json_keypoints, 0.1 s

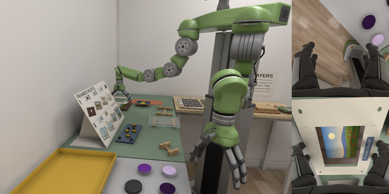R 353 -679 56, 0 1 -100, -82 57 1, 126, tips 18 -91 135, 18 92 135, -18 92 135, -18 -91 135. L 411 392 139, 0 0 -100, 17 -98 0, 126, tips 18 74 147, 18 -74 147, -18 -74 147, -18 74 147. Base. Camera 823 708 478, -44 -86 -26, -89 45 4
{"right": {"points": [353.0, -679.6, 175.8, 412.5, -720.5, 55.3, 292.9, -636.8, 56.3], "thumb": [18.4, -90.7, 135.4], "index": [18.4, 91.8, 135.1], "middle": [-18.4, 91.5, 135.3], "ring": [-18.4, -91.0, 135.3]}, "left": {"points": [410.9, 391.3, 259.3, 423.8, 319.7, 139.1, 398.5, 463.6, 139.5], "thumb": [18.4, 74.0, 146.6], "index": [18.4, -74.1, 146.5], "middle": [-18.4, -74.1, 146.5], "ring": [-18.4, 74.1, 146.5]}, "base": [0.0, 0.0, 0.000]}

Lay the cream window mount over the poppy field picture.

{"right": {"points": [351.1, -678.7, 169.7, 411.3, -720.7, 49.9, 291.7, -636.8, 49.5], "thumb": [18.4, -85.5, 138.3], "index": [18.4, 85.3, 138.9], "middle": [-18.4, 82.6, 140.3], "ring": [-18.4, -83.6, 139.4]}, "left": {"points": [411.0, 391.6, 259.2, 423.8, 319.9, 139.0, 398.5, 463.8, 139.3]}}
